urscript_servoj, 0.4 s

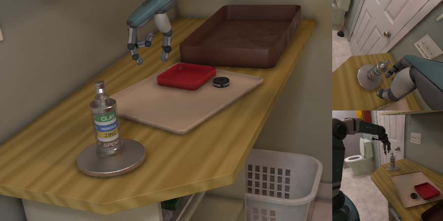R joints -17 14 90 40 0, 612 182 228, -2 0 -100, 96 29 -2, 22, tips 15 21 125, 15 72 125, 6 43 74. Torso joints 530. Base. Camera 374 1159 565, 20 -89 -42, -98 -17 -10
servoj([-0.2920, 0.2393, 1.5677, 0.7041, 0.0036])
rq_move(198)
set_thumb([0.015, 0.021, 0.125])
set_index([0.015, 0.072, 0.125])
set_middle([0.006, 0.043, 0.074])
set_torso([0.530])
set_base([0.000, 0.000, 0.0000])

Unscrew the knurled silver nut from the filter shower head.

servoj([-0.2984, 0.5235, 1.1517, 0.8199, -0.0023])
set_thumb([0.015, 0.021, 0.124])
set_base([0.000, 0.000, -0.0002])
